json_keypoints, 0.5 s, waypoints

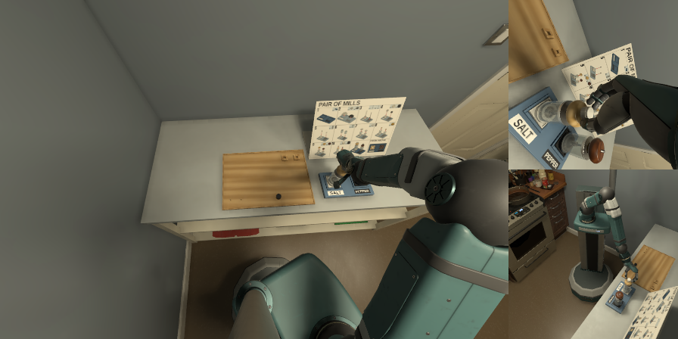R 491 394 182, 42 -13 -90, 29 96 0, 29, tips 15 25 124, 24 69 126, 7 69 126. Base. Head 62 62. Camera -30 230 885, 22 42 -88, 88 -47 0
{"arm": {"points": [441.3, 408.7, 290.1, 484.4, 370.1, 182.2, 498.4, 417.1, 182.1], "thumb": [15.0, 24.9, 124.4], "index": [23.9, 69.1, 125.5], "middle": [6.8, 68.7, 125.6]}, "base": [0.0, 0.0, 0.000], "head": [1.083, 1.081]}

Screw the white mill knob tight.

{"arm": {"points": [440.9, 408.3, 290.0, 485.4, 375.0, 182.0, 496.3, 411.1, 182.0], "thumb": [15.0, 28.3, 124.4], "index": [23.9, 61.0, 125.6], "middle": [6.8, 62.7, 125.6]}}
